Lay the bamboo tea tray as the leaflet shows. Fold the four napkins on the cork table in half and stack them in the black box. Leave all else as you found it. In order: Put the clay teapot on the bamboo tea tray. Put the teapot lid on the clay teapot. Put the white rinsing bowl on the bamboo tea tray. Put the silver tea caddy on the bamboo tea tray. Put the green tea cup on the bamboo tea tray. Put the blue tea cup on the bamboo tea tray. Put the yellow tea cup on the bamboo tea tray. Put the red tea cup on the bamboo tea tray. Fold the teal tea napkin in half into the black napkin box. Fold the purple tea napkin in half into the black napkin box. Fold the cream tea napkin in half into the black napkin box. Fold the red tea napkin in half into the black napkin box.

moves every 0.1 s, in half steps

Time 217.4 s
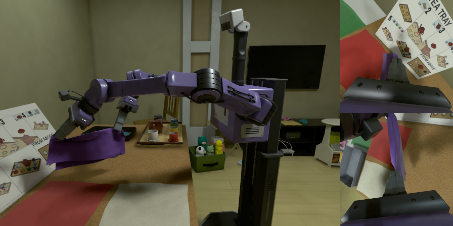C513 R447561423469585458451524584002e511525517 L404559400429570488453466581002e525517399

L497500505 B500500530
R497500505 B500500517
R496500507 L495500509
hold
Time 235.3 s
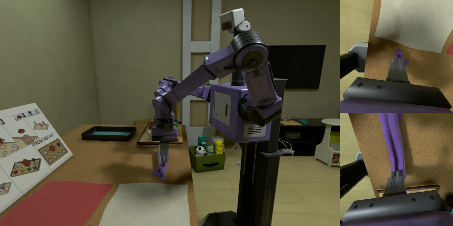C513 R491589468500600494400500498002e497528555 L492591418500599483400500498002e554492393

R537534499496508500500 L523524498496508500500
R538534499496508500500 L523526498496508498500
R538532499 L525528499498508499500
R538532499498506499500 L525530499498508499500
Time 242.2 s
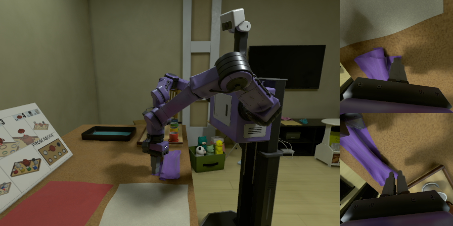C513 R484589469497600495414500551010e498522554 L482606425498600495413500550000e541507388

L465506493
L457506492500500500500
L451506491e478524507
L446506488
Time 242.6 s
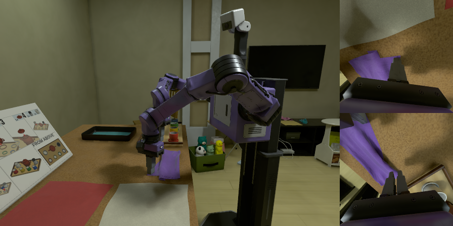C513 R484589469497600495414500551010e498522554 L476606425498600496414501550000e539509390

L442506486
L439506487
L438506486
L438506486
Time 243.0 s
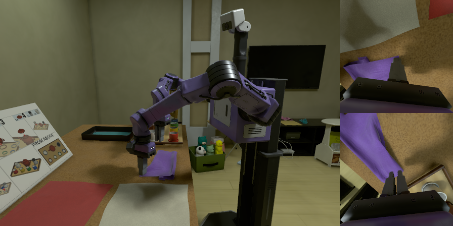C513 R484589469497600495414500551010e498522554 L468606423498600496414501550000e535513392

L438506486
L442506486
L448506487
L456506489
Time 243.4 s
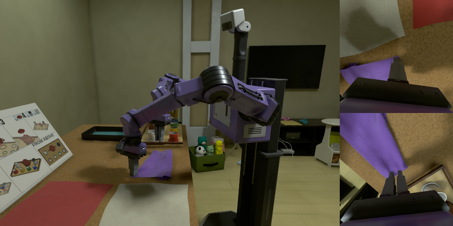C513 R484589469497600495414500551010e498522554 L460606421498600496414501550000e531516395

L466506492
hold
hold
hold
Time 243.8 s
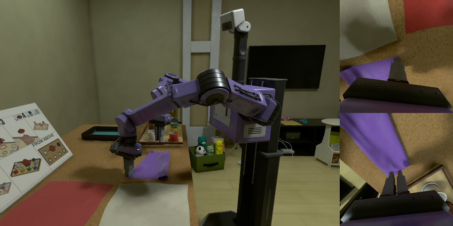C513 R484589469497600495414500551010e498522554 L456606420498600496414501550000e529518396

hold
R491506500500500500503
R484512501500500500497
R471524503
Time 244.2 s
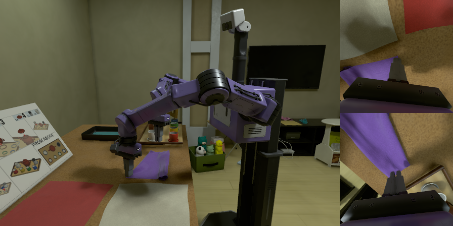C513 R483590469497600495414500551005e498523554 L456606420498600496414500550000e529518396

R461532505501500498495
R451542508
R444550507
R451554508e490540497
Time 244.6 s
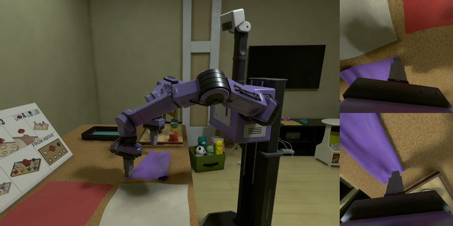C513 R476596470498600496414500551000e497526553 L456606420498600496414500550000e529518396

R463554506e491540495
R475550505
R485542503 L496506498
R490536502
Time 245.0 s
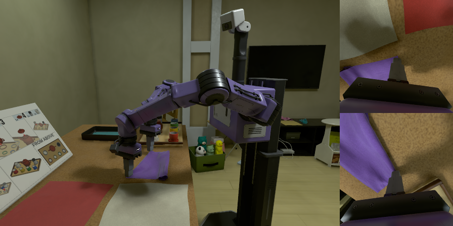C513 R472603471498600496414500551000e496532553 L456606420498600496414500550000e529518396

R495528502
R497522501
R499518502
R500518500
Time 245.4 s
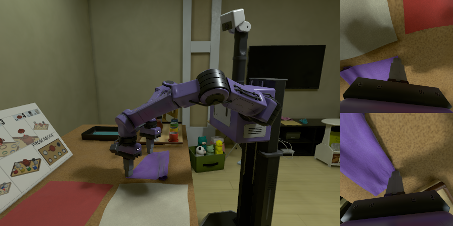C513 R472606472497600496414500551000e496534553 L456606420498600496414500550000e529518396

hold
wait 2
R491506500 L489506499499500502500
R485506499 L483506498500500504500
R473506500 L473506500501500507500
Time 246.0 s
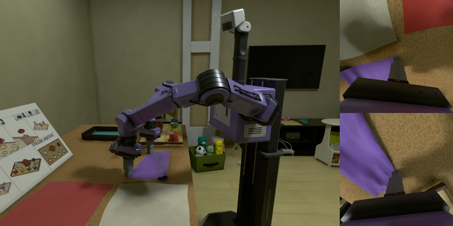C513 R472606472497600495414500551000e496534553 L455606420497600495414500550000e529518397

R462506501 L464506500500500509500
R454506501 L457506500501500512500
R449506503 L451504500500500513500
R446506504 L448504500500500513500
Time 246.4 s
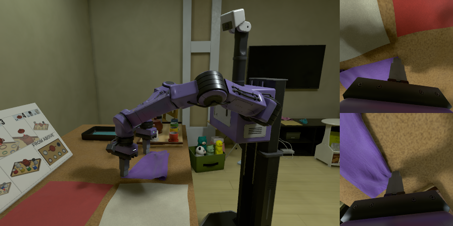C513 R466606472498600495414500551000e495535551 L450606421492600496414495550000e528520398

R445506503501498503500e498514486 L446504499500500513500
R445504503e498516486 L446504499500500513500
R443504502502500505500e500516487 L445506499502500514500
R445504503 L446506499502500514500
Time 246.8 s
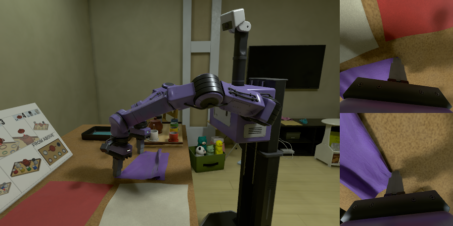C513 R459606472497600496414500550000e495537549 L443606421486599496414490551000e525522400

R445504503502500505500 L445504499501500516500
R445504503500500504500 L445506499499500515500
R443504502499500506500 L444506500499500515500
R443504502499500506500 L444506500500500513500
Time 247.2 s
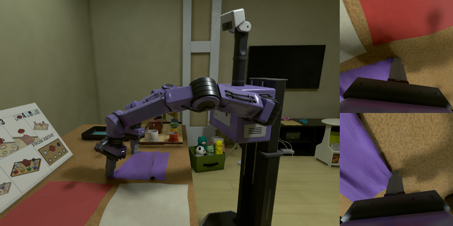C513 R451606472495600496414498551000e495539546 L436606421479598496415484551000e523525403

R444504500500500509500 L444506500502500514500
R445504501 L445506499502500514500
R447502502500500509500 L445506499501500516500
R449502503501500507500 L447506498499500515500
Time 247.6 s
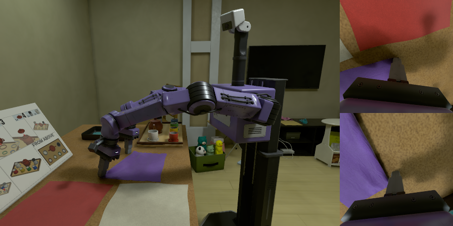C513 R443607473491600496414495550000e496540543 L428606421472596497417478551000e521528406

R452502502501500507500 L449506499500498513500
R460502500501500507500 L458506499499500511500
R469502500 L467506499500500509500
R480502499 L478506500
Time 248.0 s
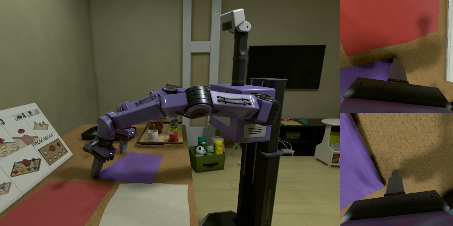C513 R437606473488599496414491550000e496541539 L422605421467594497418473550000e519532409

hold
hold
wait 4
R496504500
R494504499
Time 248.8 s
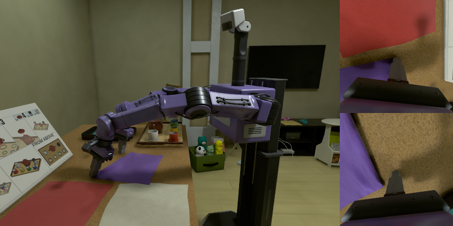C513 R436606473487599496414491550000e496541539 L420605421466594497418472551000e519532409

hold
hold
hold
hold
R500496500 L498500499
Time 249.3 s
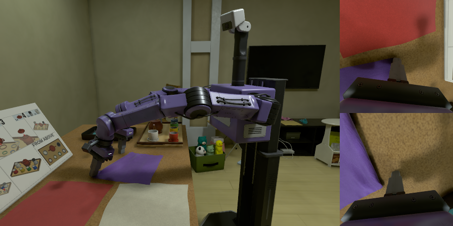C513 R436606473487599496414491550000e496541538 L420605421465594497419472551000e519532409

R503486499 L503490499e507492486
R507472499 L510476498
R515460497e498480513 L521464498499500497500
R534458490501500498500e499482515 L543462495499500493500
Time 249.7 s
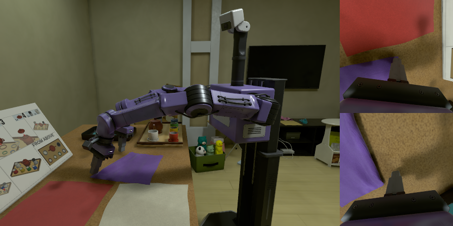C513 R437603473487599496414491550000e496539540 L422602420466594497418472551000e520530407

R554466483500500496500e499480515 L567470492500500487500
R575478473499500493500e499478515 L592482487499500479500
R590488470500500491500e499480515 L613492481500500473500
R601494464500500491500 L626496482499500470500
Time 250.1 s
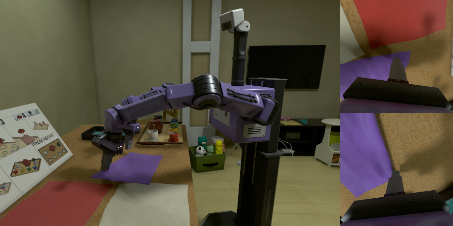C513 R447599469490599496414494551000e496536542 L435599418475597496416481551000e525522400

R607496463500500491500 L633498481499498468500
R607496463498500490500 L633498481499500468500
R604498463498500490500 L629500481499500468500
R593510467498500490500 L616508483500500473500
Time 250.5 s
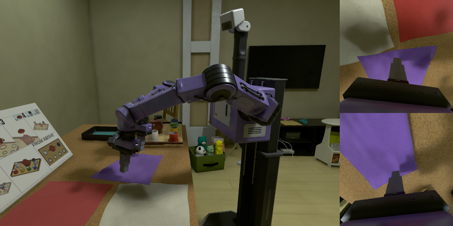C513 R464599463495600496414498551000e496533543 L455599416490599495414494551000e533514393

R579520473 L599518488499500479500
R562532480e499510493 L576528492
R548538486e498516495 L555534494
R533538492501500498500e497520492 L536534496
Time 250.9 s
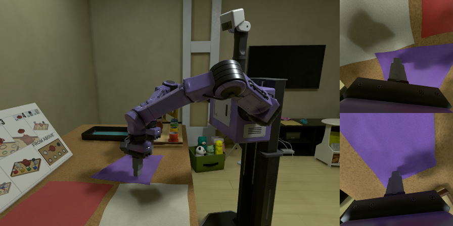C513 R473603460497600496414500551000e496533542 L467603414497600495414500551000e538512388

R521532495 L521530498
R511526497 L512524499
R505520498 L506518501
L502512501
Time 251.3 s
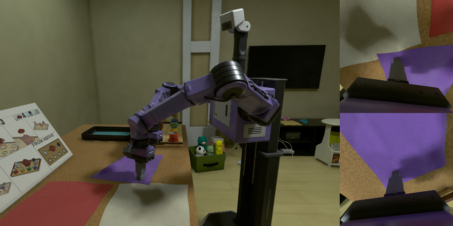C513 R475606459497600496414500551000e496535542 L469606414497600495414500551000e538513387

hold
L500506500
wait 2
R506508501 L506506501501498498500e504506493
R514508503500498500500 L514506503
R524508506 L526506507500496500500
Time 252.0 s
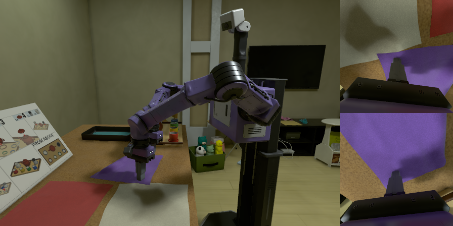C513 R475606459497600496414499551000e496535542 L469606414497600495413500550000e539513387

R536508509501496498500 L538506508500496500500
R543508513499494497500 L548506511500496500500
R547508513499494497500 L555506510501496498500
R547508513499494497500 L555506510501496498500
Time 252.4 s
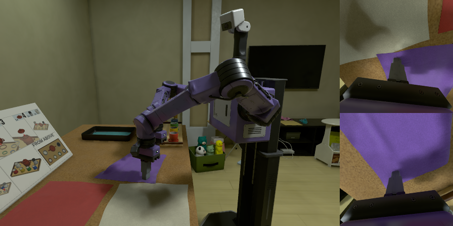C513 R480606461497600495412499548000e496533544 L475606415497600495412499548000e542511385

R547508513501494498500 L555506510499494497500
R549510514 L555506510499494497500
R549508514501494498500e499498515 L557506511
R550508512e498504513 L557506511501496498500
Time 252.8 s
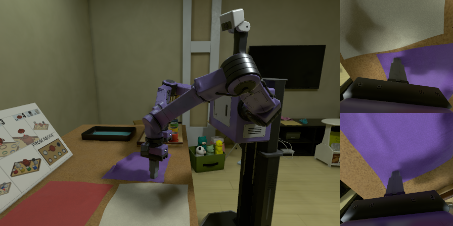C513 R486606463497600495411499546000e496531546 L482606417497600495411500546000e546508383

R550508512501494498500e499502511 L558506510501496498500e526490484
R549508509 L556506509501494498500e526492484
R549508509501494498500 L557506507499494497500e524492488
R550508508 L557506507499494497500
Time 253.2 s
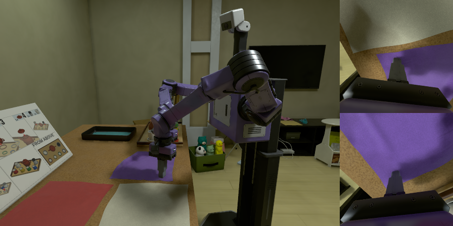C513 R493606464497600496410499544000e496531548 L490606418497600496410499543000e550506381

R550508508499494497500 L557506507
R547508509 L554506508499496497500
R545508509501496498500 L553506507499496497500
R538508508501496498500 L545506505
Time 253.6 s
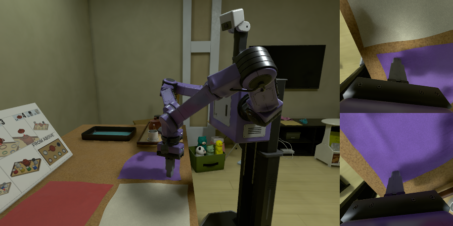C513 R499606465497600495409499541000e496530549 L498606419498600495409500541000e554504380

R531508505 L537506503501496498500
hold
R514508503 L515506501
hold
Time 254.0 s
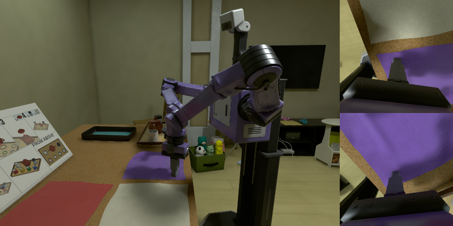C513 R502606466497600495408499540000e497529548 L501606420498600496408499539000e556503379

hold
hold
R511508501 L512506499
R518508500 L516506499
R528508498 L526506498
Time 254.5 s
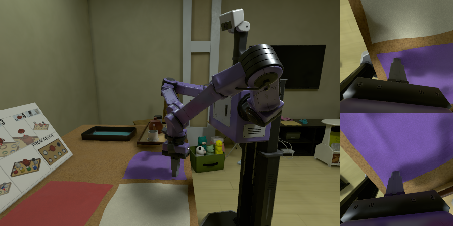C513 R503606466497600495408499540000e497529548 L502606420498600496408500539000e557503379

R535508498 L533506497
R540508496 L539506495
R542508497 L539506495
R538508497e500506491 L534506495e520502488
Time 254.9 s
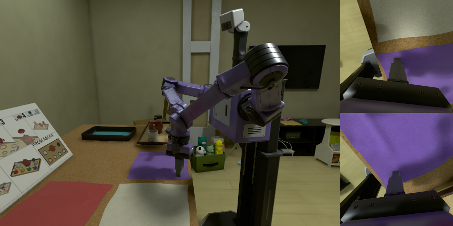C513 R508606465497600496408499540000e497527547 L506606420498600496408499539000e560502378

R530508498 L530506495e514504489
Le508504493
hold
hold
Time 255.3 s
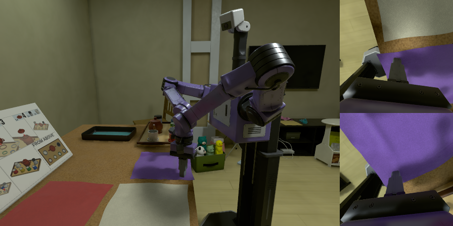C513 R511606465497600496408499540000e497528546 L509606419498600496408499539000e562503376

hold
hold
R505500498 L505496498
R500490500501500498510 L503486499498500499510
R493478501501498498506 L494474499500498500506
